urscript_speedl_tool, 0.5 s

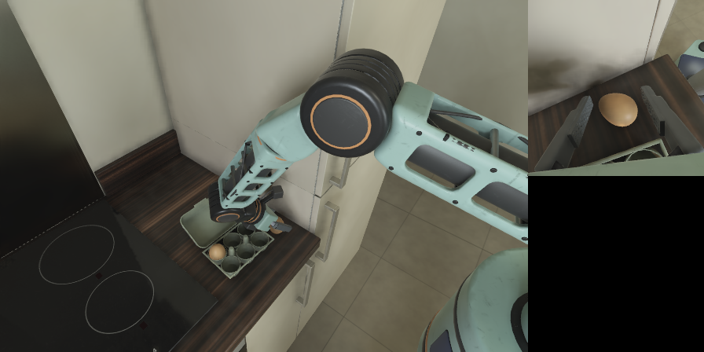R 41 670 551, 54 74 39, 58 0 -81, 64. Camera 705, 0 68 74, 100 0 0

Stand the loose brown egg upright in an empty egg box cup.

speedl(in_tool([-0.019, -0.003, 0.020, -0.01, 0.00, 0.01]), a=5)
rq_move(49)
